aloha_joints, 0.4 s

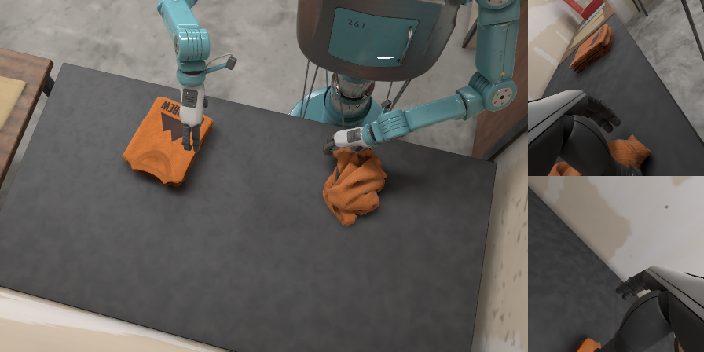R joints 17 61 1 125 55 -87 30, 425 -373 319, 0 0 -100, 100 0 0, 96, tips 15 -12 123, 21 106 124, 4 106 125. L joints 22 24 -60 104 40 -58 -19, 306 0 48, 0 1 -100, -23 97 1, 64, tips 15 -7 125, 21 -86 125, 4 -87 126. Torso joints 438. Base. Camera 901 -85 1528, -30 -8 -95, -21 98 -2
[0.386, 0.415, -1.049, 1.820, 0.693, -1.014, -0.332, 0.67, 0.015, -0.007, 0.125, 0.021, -0.086, 0.125, 0.004, -0.087, 0.126, 0.300, 1.067, 0.017, 2.181, 0.956, -1.525, 0.517, 1.00, 0.015, -0.012, 0.123, 0.021, 0.106, 0.124, 0.004, 0.106, 0.125, 0.438, 0.000, 0.000, 0.000]

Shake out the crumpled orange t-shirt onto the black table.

[0.368, 0.402, -1.064, 1.736, 0.694, -0.940, -0.379, 0.67, 0.015, -0.007, 0.125, 0.021, -0.087, 0.126, 0.004, -0.087, 0.126, 0.300, 1.067, 0.017, 2.181, 0.956, -1.525, 0.517, 1.00, 0.015, -0.012, 0.123, 0.021, 0.106, 0.124, 0.004, 0.106, 0.125, 0.438, 0.000, 0.000, 0.000]
